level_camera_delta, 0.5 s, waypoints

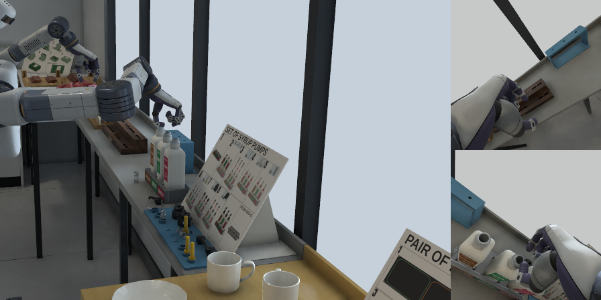R -173 441 1972, 1 100 0, 93 -1 37, 11, tips 17 28 106, 17 66 108, 7 43 74, -9 41 65, -21 39 59. L -524 347 2384, 0 100 0, -93 0 -36, 23, tips 15 -21 124, 15 -73 126, 6 -43 74, -10 -40 66, -22 -39 59. Base. Camera 659, 1 25 97, 100 -4 0

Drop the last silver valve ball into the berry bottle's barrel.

R500489500500500500499t501500500i500500500m500500500r500500500l500500500 L500500500500500500501t500500500i500500499m500500500r500500500l500500500
